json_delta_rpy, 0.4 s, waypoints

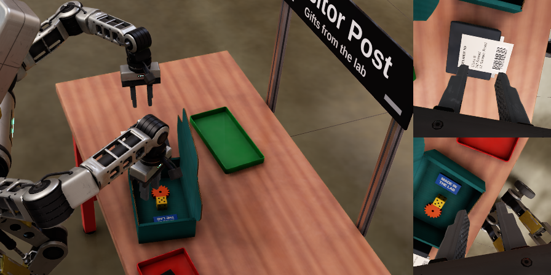R 452 -234 1052, -3 4 -100, -66 -75 -2, 34. L 469 141 1028, 4 -9 -99, -100 -2 -4, 34. Base. Camera 338 -1312 2239, 17 72 -68, 98 -17 6

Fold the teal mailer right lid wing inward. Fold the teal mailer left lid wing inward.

{"right": {"position": {"x": 77.1, "y": -6.4, "z": -14.1}, "rotation": {"roll": 1.0, "pitch": 1.1, "yaw": -27.3}}, "left": {"position": {"x": 88.1, "y": -40.6, "z": 0.8}, "rotation": {"roll": 0.3, "pitch": 2.0, "yaw": 0.5}}}
